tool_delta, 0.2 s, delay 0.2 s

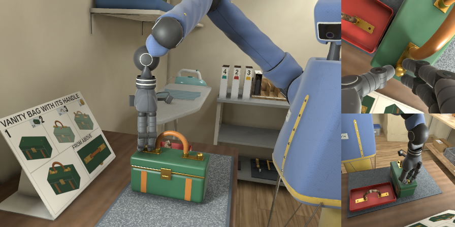R -67 335 833, 0 100 -1, 22 -1 -98, 11, tips 0 -17 177, 15 16 178, -15 16 178. Camera 496, 1 27 96, 100 -5 0

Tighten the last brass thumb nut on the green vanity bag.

R501500501501500509489t500513494i500489495m500489495
